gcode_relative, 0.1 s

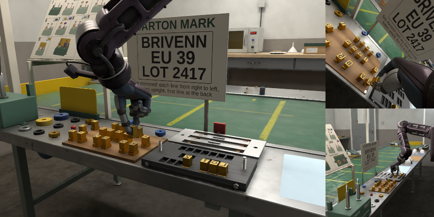R 385 -46 66, -4 -10 -99, 100 -1 -4, 5, tips 13 27 105, 13 51 106, 6 37 55, -8 34 49, -18 34 45. Base. Camera -54 -371 242, 84 48 -24, 49 -87 -1

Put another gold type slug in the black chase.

G91 G1 X-1.7 Y-20.7 Z0.1 A-2.1 B0.7 C0.1 S0.0
